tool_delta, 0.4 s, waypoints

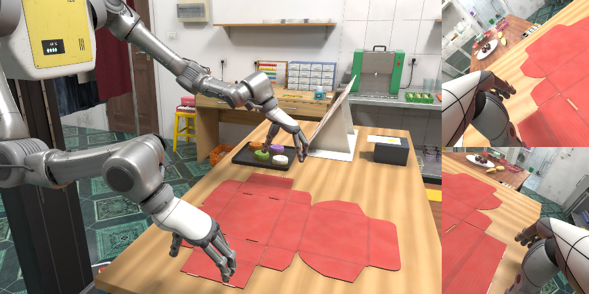R -44 443 554, 6 98 20, 91 2 -40, 104, tips 9 -10 133, 25 112 135, 6 113 135, -11 113 131. L 191 407 1005, -6 100 3, -92 -6 38, 104, tips 9 10 133, 25 -112 135, 6 -113 135, -11 -113 131. Base. Camera 1366, -1 35 94, 100 1 0

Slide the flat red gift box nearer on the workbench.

R581544480505476497500t500500500i500500500m500500500r500500500 L500500500t500500500i500500500m500500500r500500500 B500500500
